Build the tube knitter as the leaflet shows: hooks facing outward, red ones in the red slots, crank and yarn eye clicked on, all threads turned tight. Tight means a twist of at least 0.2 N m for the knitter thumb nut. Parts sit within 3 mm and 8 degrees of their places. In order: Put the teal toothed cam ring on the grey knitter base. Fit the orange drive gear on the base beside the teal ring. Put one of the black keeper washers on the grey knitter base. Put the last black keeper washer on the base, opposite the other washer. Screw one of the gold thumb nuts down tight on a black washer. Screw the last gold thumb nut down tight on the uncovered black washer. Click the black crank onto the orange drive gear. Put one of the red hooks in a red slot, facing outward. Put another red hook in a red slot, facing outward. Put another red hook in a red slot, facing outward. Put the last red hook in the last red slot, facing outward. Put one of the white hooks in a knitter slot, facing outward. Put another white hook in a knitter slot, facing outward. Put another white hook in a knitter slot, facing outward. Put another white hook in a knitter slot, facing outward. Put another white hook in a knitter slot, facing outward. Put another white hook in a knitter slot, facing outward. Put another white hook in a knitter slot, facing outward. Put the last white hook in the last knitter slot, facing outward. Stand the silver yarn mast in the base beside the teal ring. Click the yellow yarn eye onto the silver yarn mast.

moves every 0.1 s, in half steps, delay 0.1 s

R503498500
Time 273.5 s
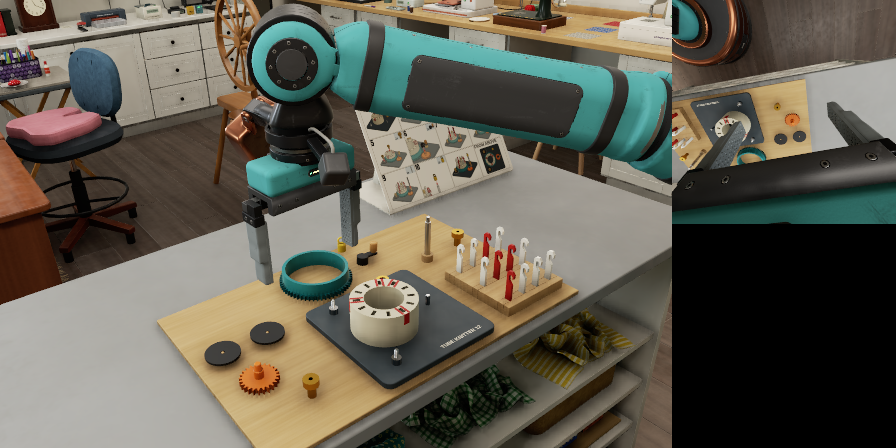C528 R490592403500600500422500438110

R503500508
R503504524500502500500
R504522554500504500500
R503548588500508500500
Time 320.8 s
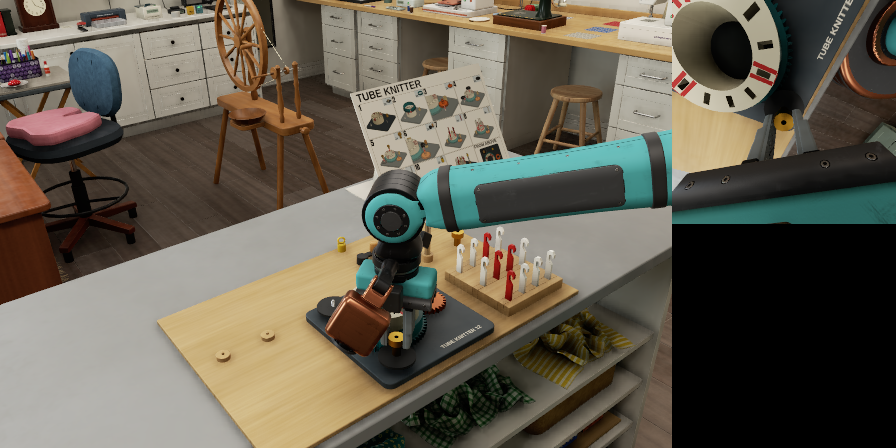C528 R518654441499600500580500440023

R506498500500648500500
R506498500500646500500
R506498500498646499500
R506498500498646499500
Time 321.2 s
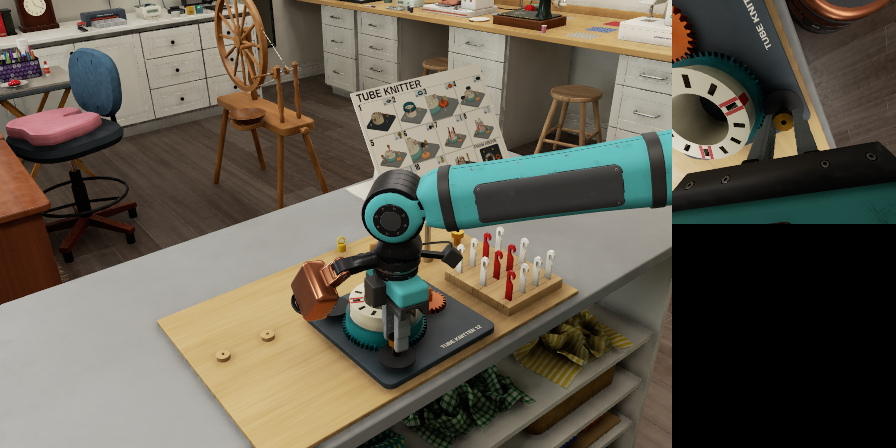C528 R518654441499600500509500400023

R506498500498646499500
R506498500498646499500
R507498498498646499500
R507498498498646499500
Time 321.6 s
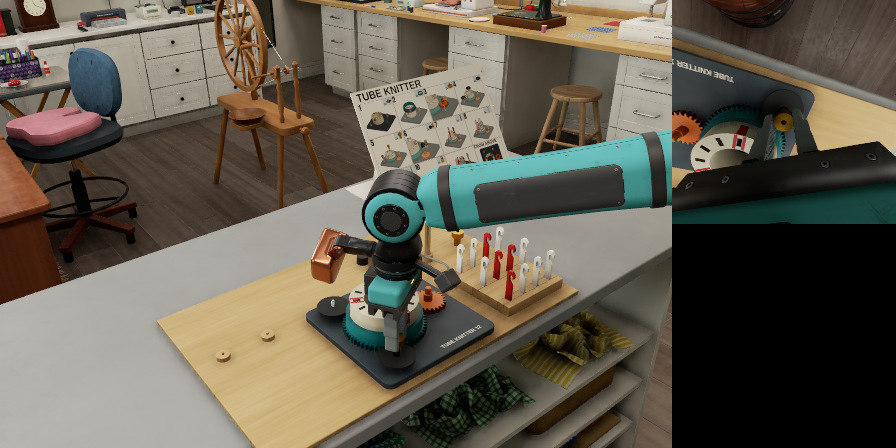C528 R518654441499600500433499426023

R507498498498648499500
R505498497498648499500
R505498497498646499500
R505498497498646499500
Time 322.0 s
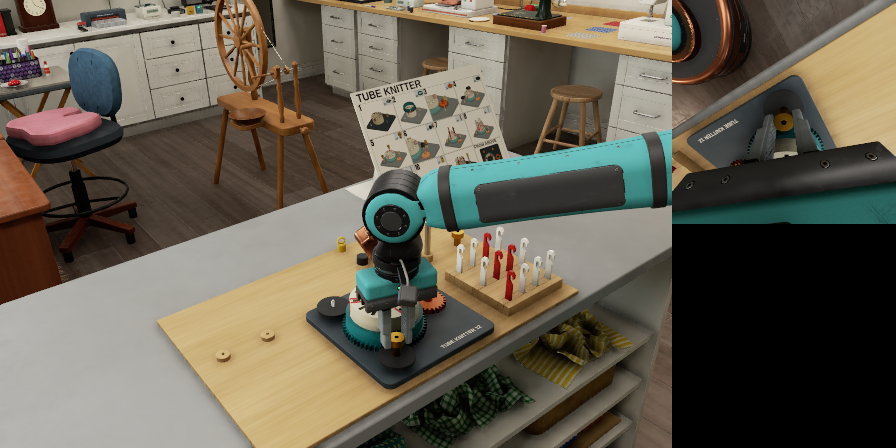C528 R518654441499600500401499490023

R504498498497646500500
R504498498497646500500
R503498497497646500500
R503498497497646500500
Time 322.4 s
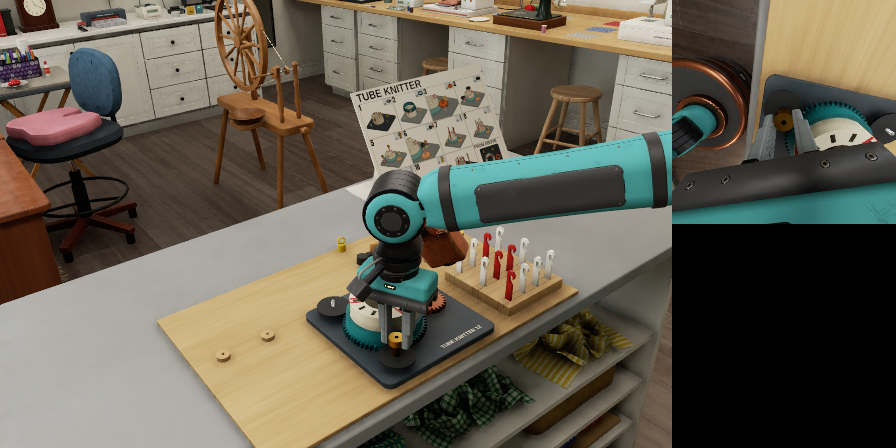C528 R518654441500600501433499574023

R503498497497646500500
R503498497497628500500
R501498498497586500500
hold
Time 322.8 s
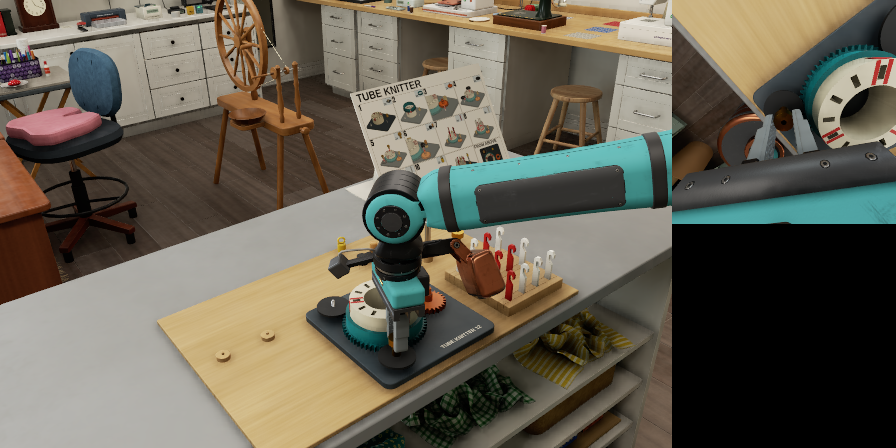C528 R518654441500600501495499600023

hold
hold
hold
R503498500499454502510
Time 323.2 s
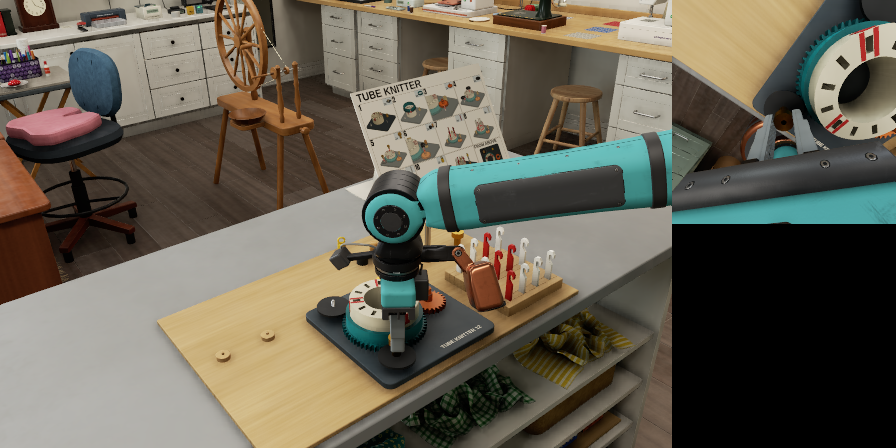C528 R518654441500600500505500600023

R503498500499408502509
R503498500500370500500
R501496498500358500500
R501496498500356500500
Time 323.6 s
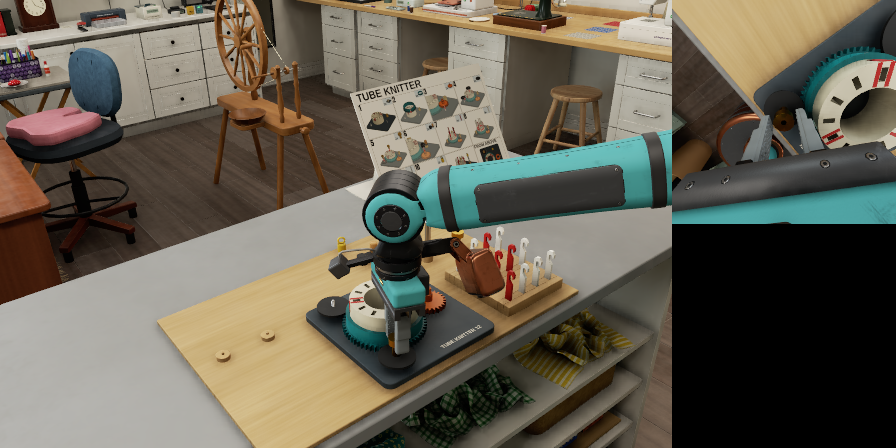C528 R518654441500600500448500586032

R501498498500356500500
R503498500502354501500
R503498500500354503500
R503496500500354503500
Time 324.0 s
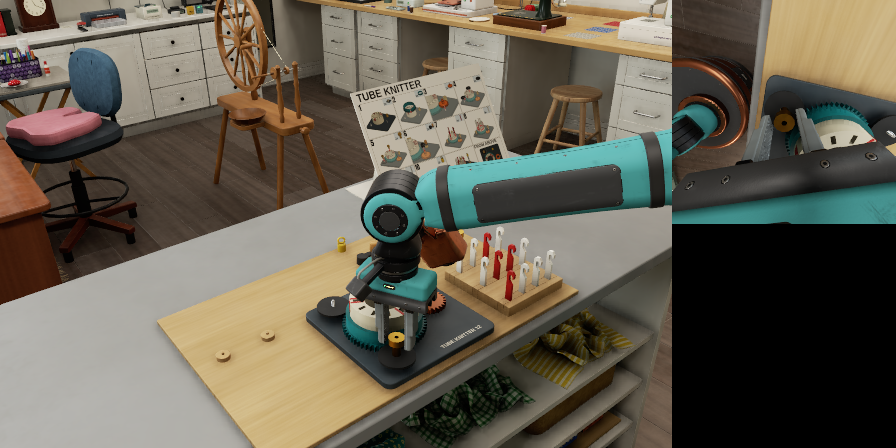C528 R518654441500600500402500519032

R503498500502356501500
R503498500502356501500
R503498500502356501500
R503496500500354500500
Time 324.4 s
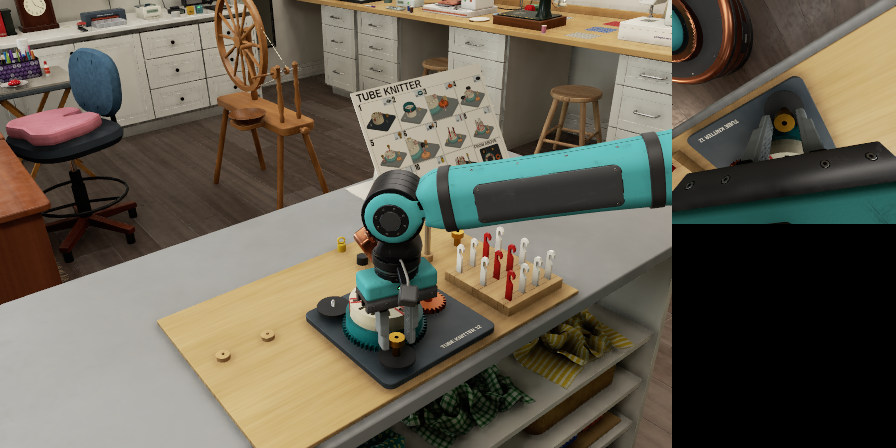C528 R518654441500600500414500450032

R503496500499354502500
R503498500499354502500
R503498500499356502500
R503498500500356500500
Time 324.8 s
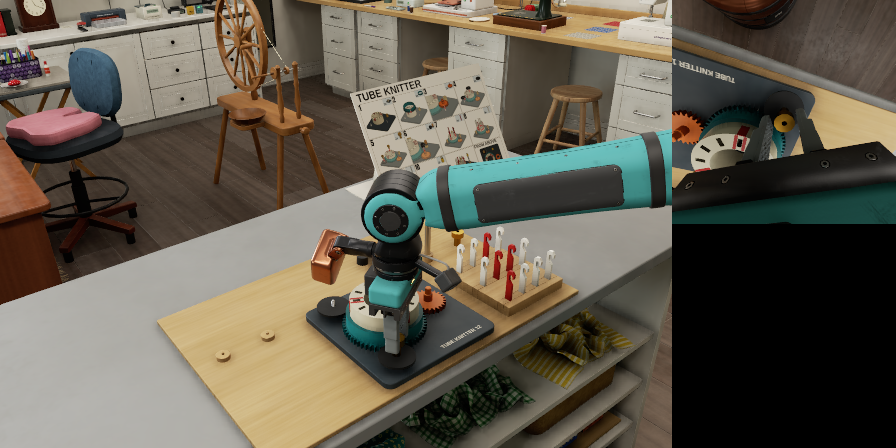C528 R518654441500600500479500402032

R503498500500356500500
R503498500500354500500
R503498500499354502500
R503496500499354502500
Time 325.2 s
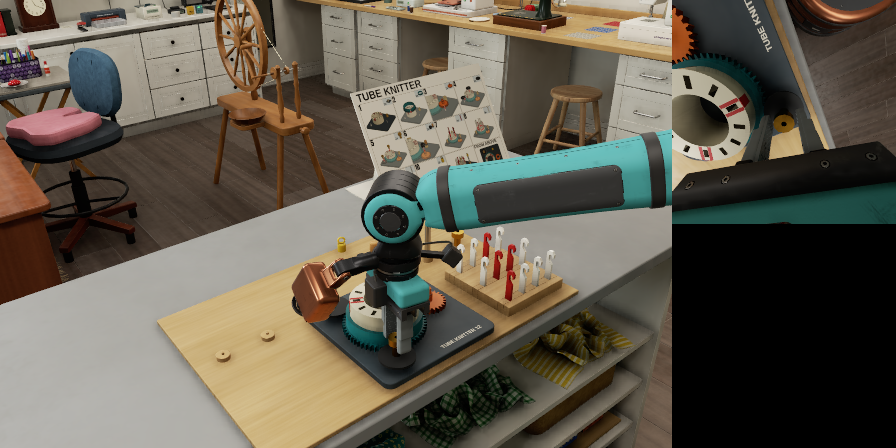C528 R518654441500600500558500419032

R501496498499356502500
R501498498500356500500
R501498498500356500500
R503498500500354500500
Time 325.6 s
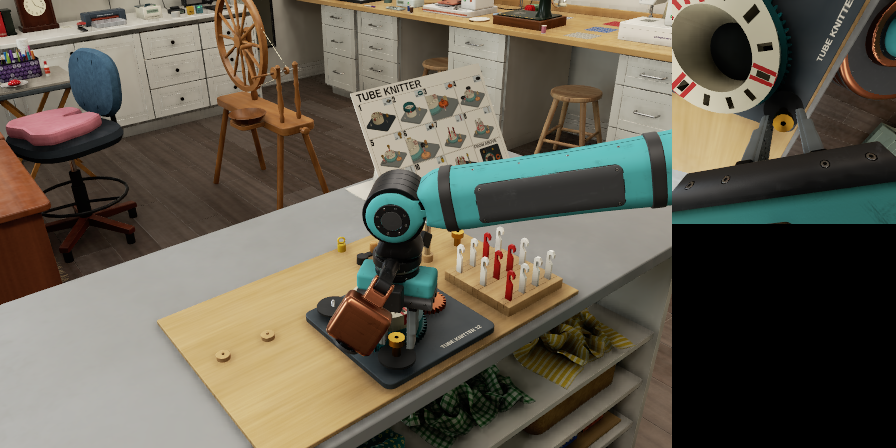C528 R518654441500600500599500488032

R503498500500354500500
R503498500500356500500
R503498500500388500500
R503496500500434500494
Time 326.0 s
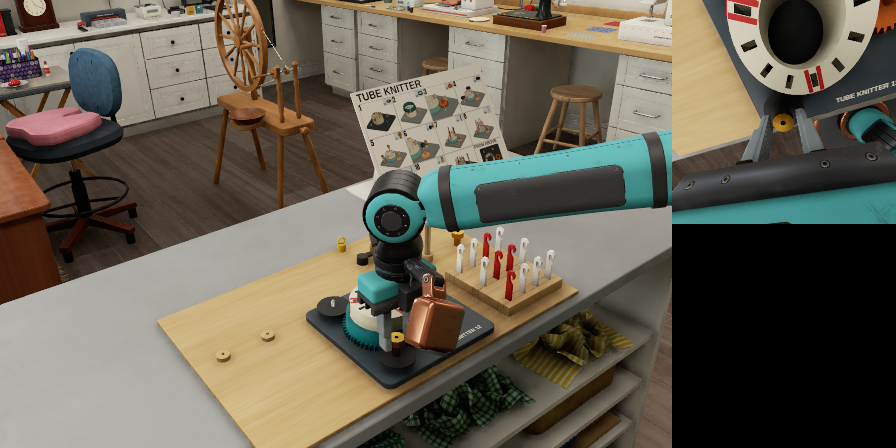C528 R518654441500600500576501565032

R503496500500504500500
R503498500500568500494
R503498500500614500500
R503498500500636500494
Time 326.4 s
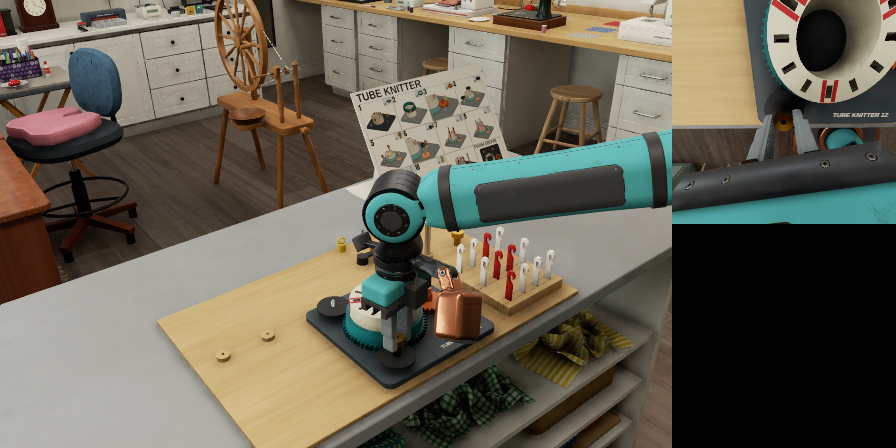C528 R518654441500600500583500555023

R503498500500644500500
R503498500500646500494
R504498501500646500500
R504498501498646499500
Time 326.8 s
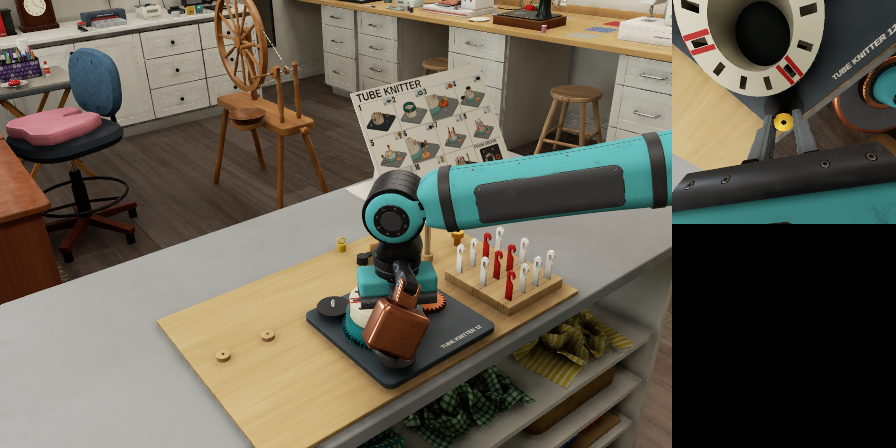C528 R518654441500600500597500477023

R504498501498646499500
R504498501498648499500
R504498501500648500500
R506498500500648500500
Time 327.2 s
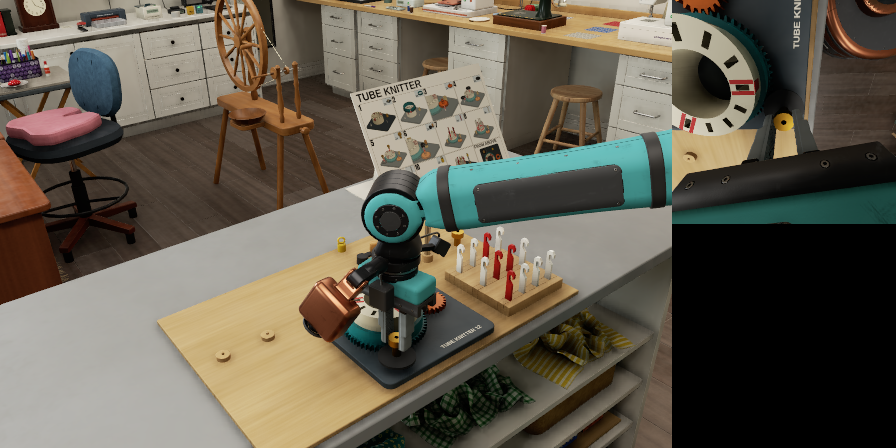C528 R518654441499600499549500413023

R506498500500646500500
R506498500498646499500
R506498500498646499500
R506498500498648499500
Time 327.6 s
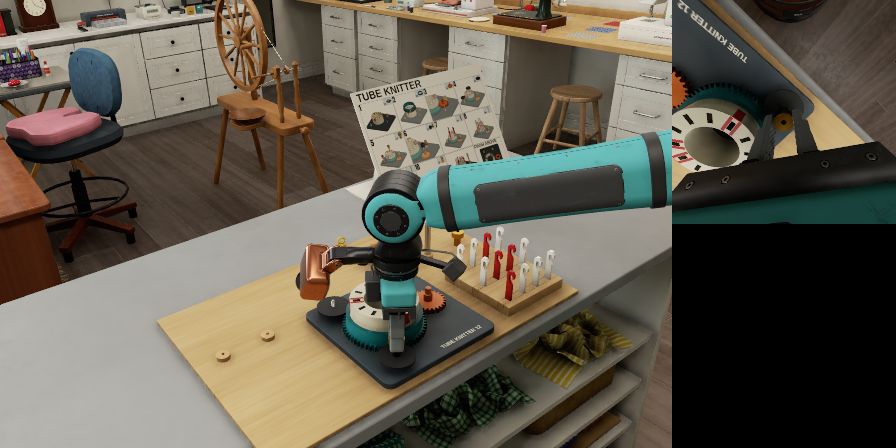C528 R518654441499600500469499405023

R506498500498648499500
R507498498498646499500
R507498498498646499500
R505498497498646499500
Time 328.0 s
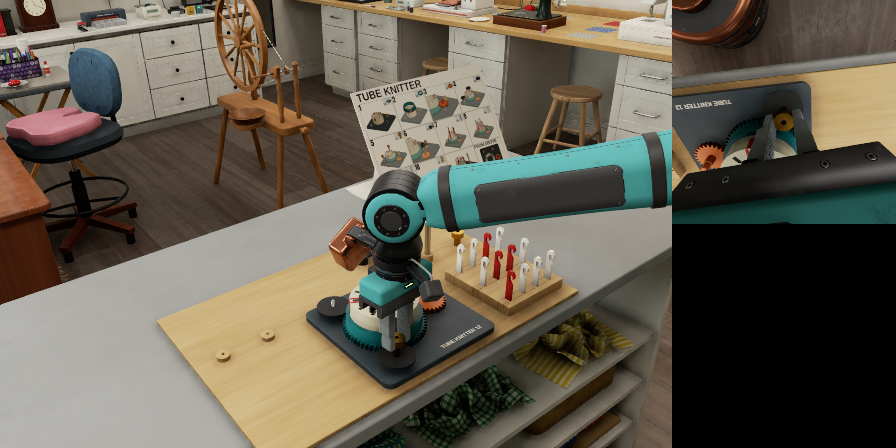C528 R518654441499600500413499450023

R505498497498648499500
R505498497498648499500
R504498498497646500500
R504498498497646500500
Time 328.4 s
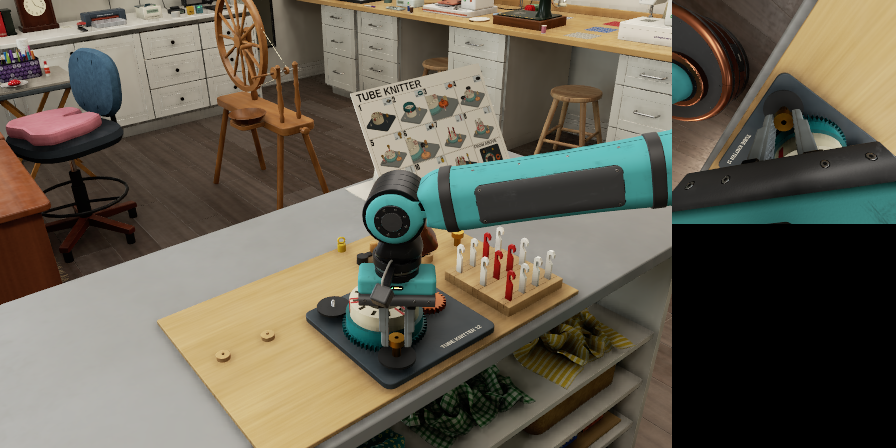C528 R518654441500600501408499540023

R504498498497646500500
R503498497497646500500
R503498497497646500500
R503498497497628500500
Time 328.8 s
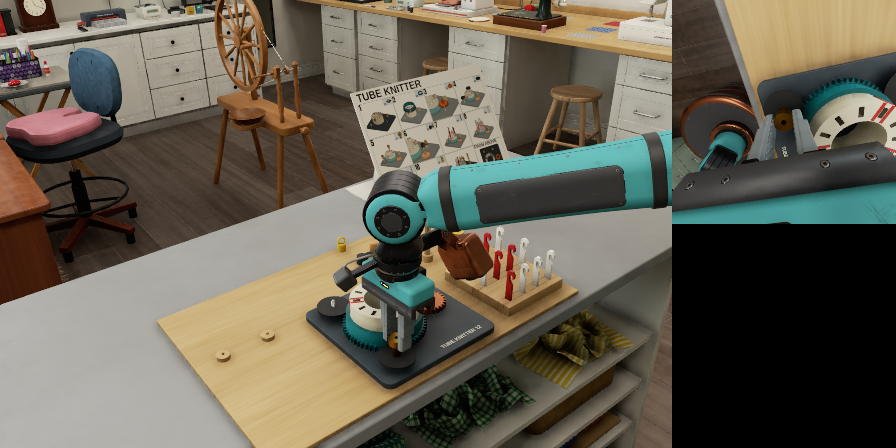C528 R518654441500600501459499591023

R501498498497586500500
hold
hold
hold
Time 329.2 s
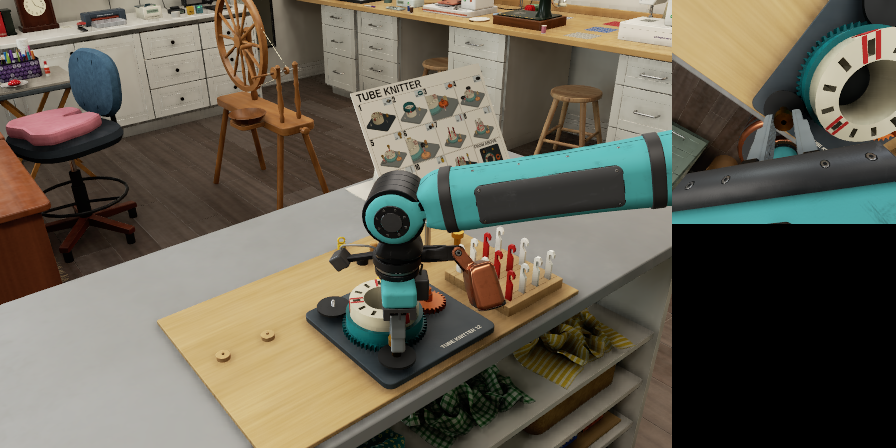C528 R518654441500600500505500600023

hold
R503498500500456500510
R503498500500412500509
R503498500500374500500
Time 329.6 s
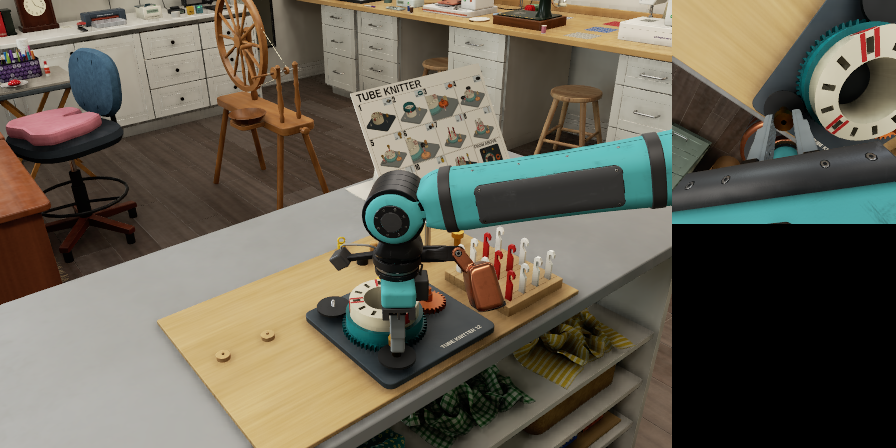C528 R518654441500600500494500600033

R501498498499362502500
R501498498500360500500
R503498500500360500500
R503498500500358500500
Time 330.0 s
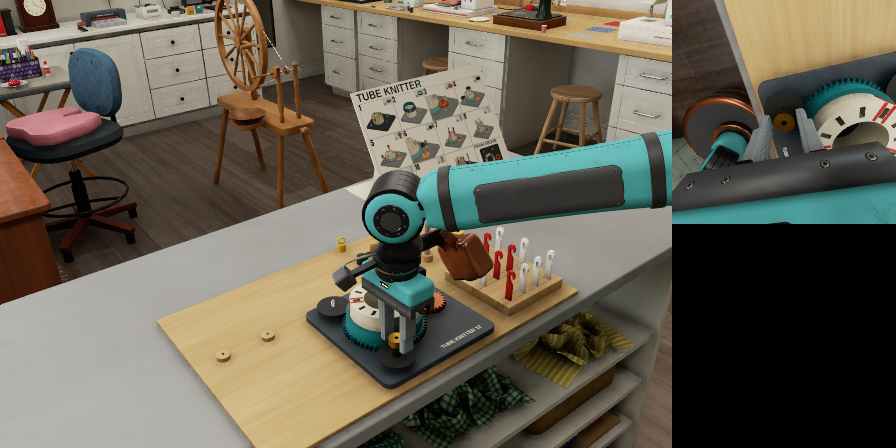C528 R518654441500600500420500560032

R503496500500358500500
R503496500500358503500
R503496500500360503500
R504498498500360503500
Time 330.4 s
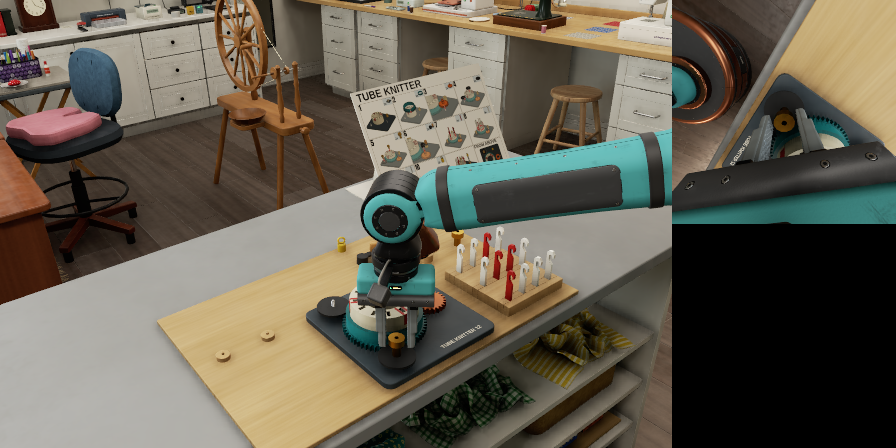C528 R518654441500600499401500483032

R503498500502360501500
R503498500502358501500
R503498500502358501500
R503498500500358500500
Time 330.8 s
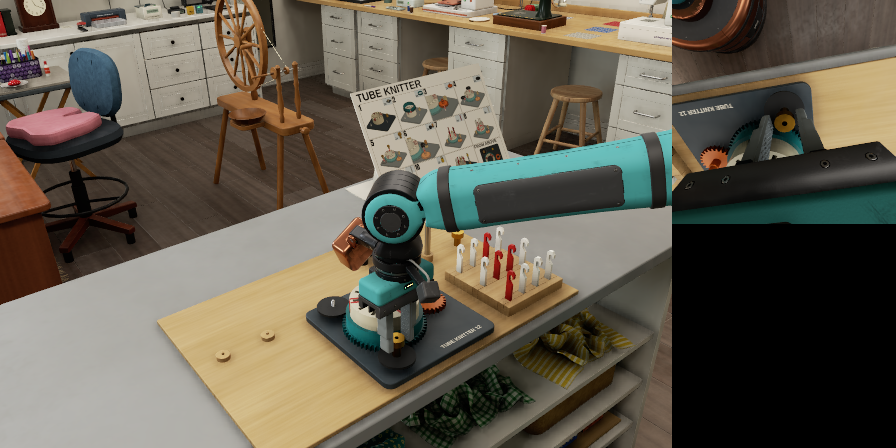C528 R518654441500600500436500423032

R501498498499360502500
R501498498499360502500
R503496500499360502500
R503496500500358500500
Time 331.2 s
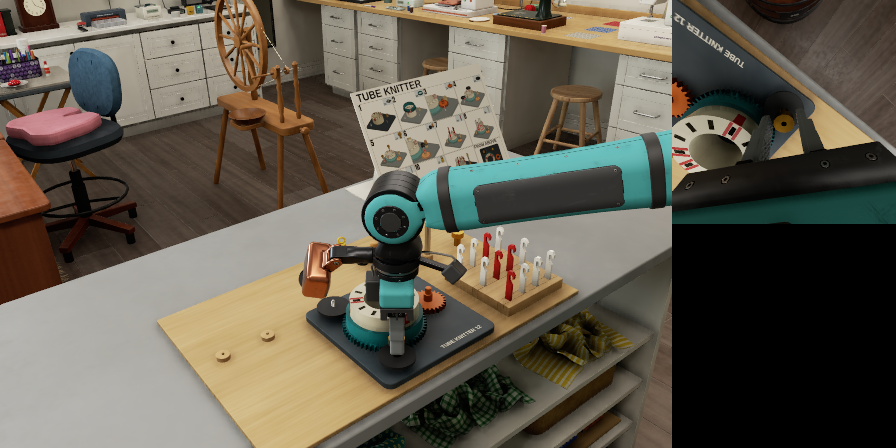C528 R518654441500600500521500402032

R503496500500358500500
R503498500500358500500
R503498500500360500500
R503498500500360500500
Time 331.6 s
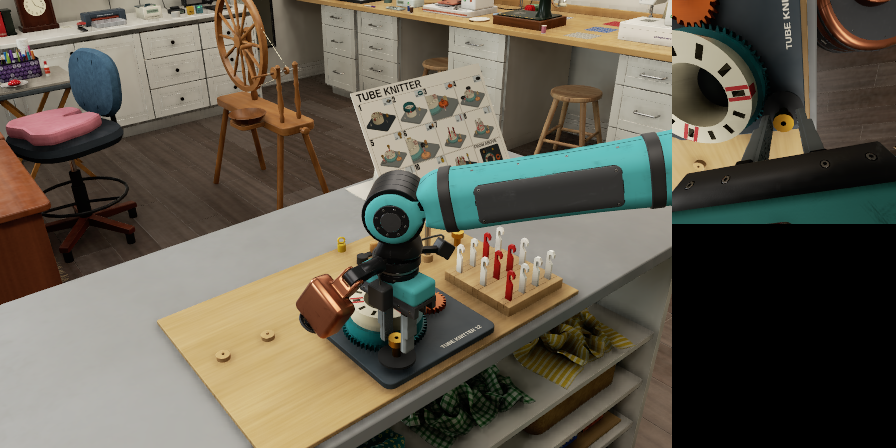C528 R518654441500600500580500440032

R503498500500362500500
R503498500500394500500
R503498500500440500494
R501496498500496500500
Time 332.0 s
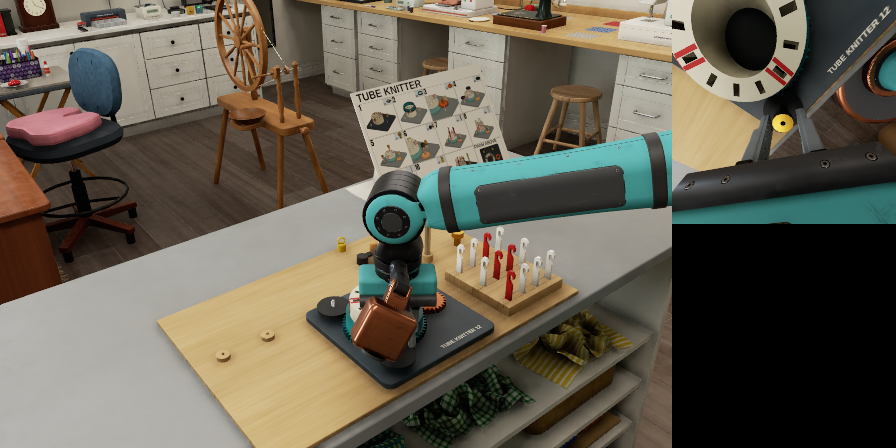C528 R519654441500600500600500507030

R503498500498538499494
R503498500498564499500
R503498500500578500494
R503498500500596500500
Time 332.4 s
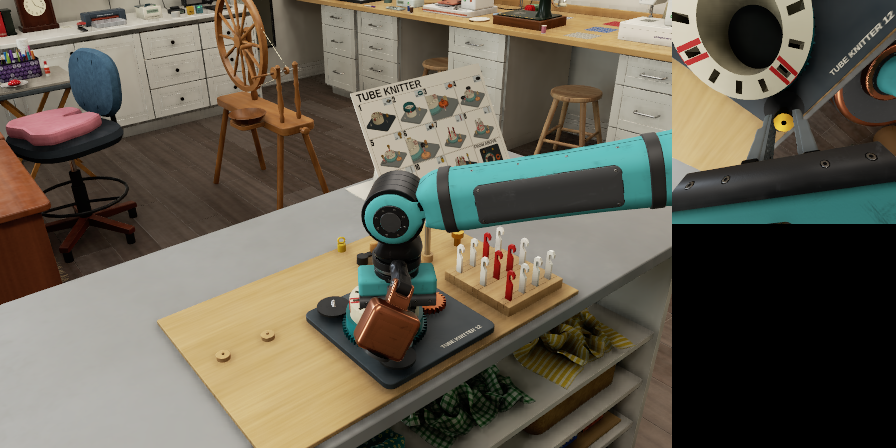C528 R518654441500600500599500483023

R503498500500616500494
R504498501500632500500
R504498501500638500500
R504498501500640500500
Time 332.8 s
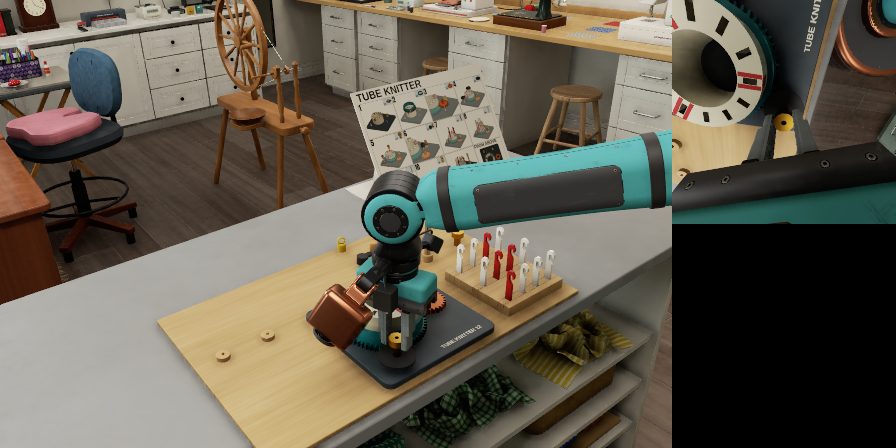C528 R518654441500600500565500424023

R506498500500642500500
R506498500500642500500
R506498500500642500500
R506498500500642500500
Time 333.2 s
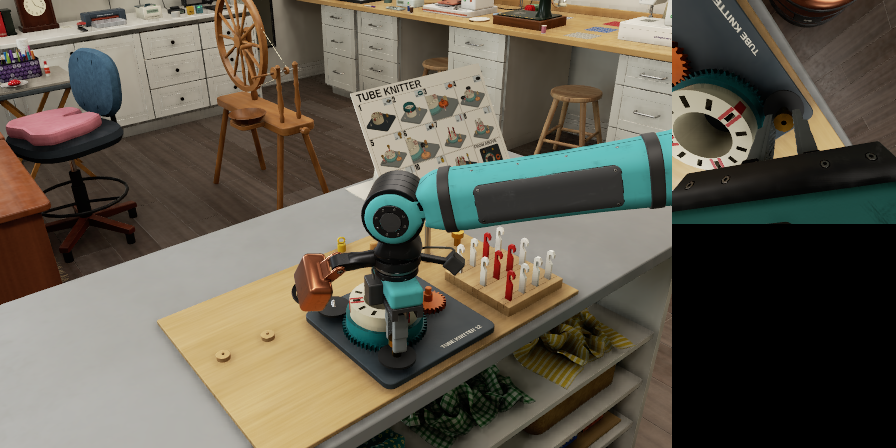C528 R518654441500600500500500400023

R504498498500642500500
R504498498498642499500
R504498498498642499500
R504498498498642499500
